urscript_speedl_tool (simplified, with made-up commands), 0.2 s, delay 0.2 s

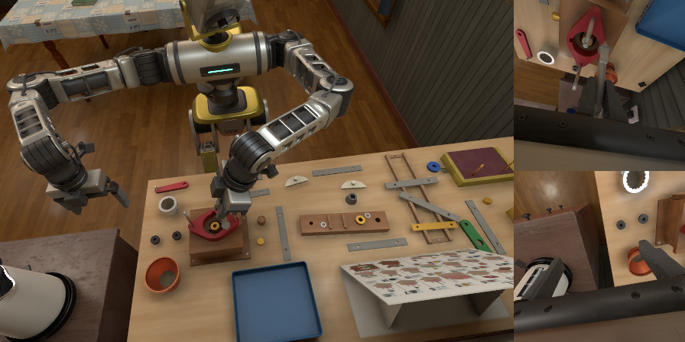R -422 605 327, 0 100 0, 99 0 15, 110. L -111 580 295, -41 91 -10, 23 0 -97, 12. Base. Camera 827, -4 82 57, 100 4 0

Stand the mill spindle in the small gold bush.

right: speedl(in_tool([0.000, 0.000, 0.000, 0.00, 0.00, 0.00]), a=5)
right: rq_move(0)
left: speedl(in_tool([0.002, -0.035, 0.089, 0.07, -0.02, 0.06]), a=5)
left: rq_move(255)
set_base([0.000, 0.000, 0.00])
